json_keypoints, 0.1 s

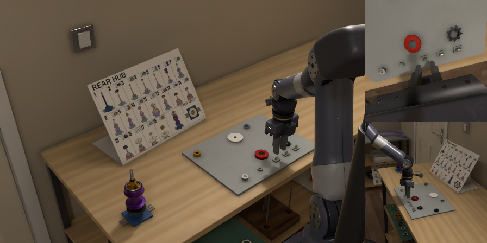R 416 -191 64, 0 0 -100, 1 -100 0, 24. Base. Camera -348 741 938, 69 -49 -54, -60 -80 -4
{"arm": {"points": [416.5, -190.9, 183.9, 415.9, -169.2, 63.8, 416.4, -213.0, 63.9]}, "base": [0.0, 0.0, 0.000]}

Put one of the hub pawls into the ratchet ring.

{"arm": {"points": [416.4, -191.2, 179.8, 415.8, -169.6, 59.7, 416.4, -213.3, 59.8]}, "base": [0.0, -0.1, 0.000]}
